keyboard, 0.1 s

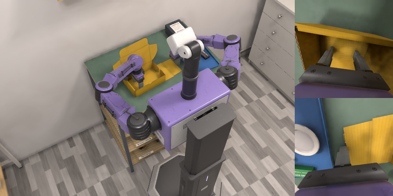R 110 1463 1341, 1 100 1, -83 1 -55, 0. L -148 1461 1176, 0 100 0, -54 0 84, 62. Base. Camera 1475, -5 81 59, 100 6 0

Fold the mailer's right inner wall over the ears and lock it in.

R> r1
